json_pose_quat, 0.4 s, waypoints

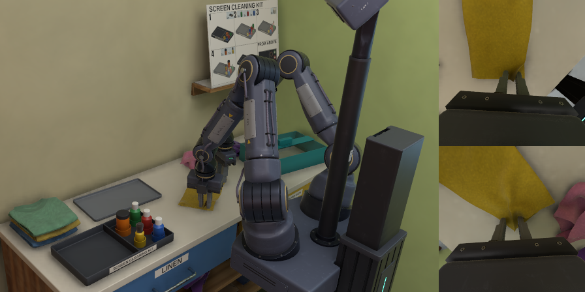R 479 -99 16, 0 0 -100, 96 -28 0, 25. L 384 79 18, 9 -15 -99, -87 -49 0, 16. Base. Camera -549 1070 854, 61 -68 -41, -72 -69 7
{"right": {"position": [0.479, -0.099, 0.016], "rotation": [0.001, 0.799, 0.601, 0.000], "gripper": 0.025}, "left": {"position": [0.384, 0.079, 0.018], "rotation": [0.043, 0.859, -0.504, 0.075], "gripper": 0.016}, "base": [0.000, 0.000, 0.000]}

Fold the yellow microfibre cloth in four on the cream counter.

{"right": {"position": [0.478, -0.100, 0.046], "gripper": 0.026}, "left": {"position": [0.381, 0.078, 0.041]}}
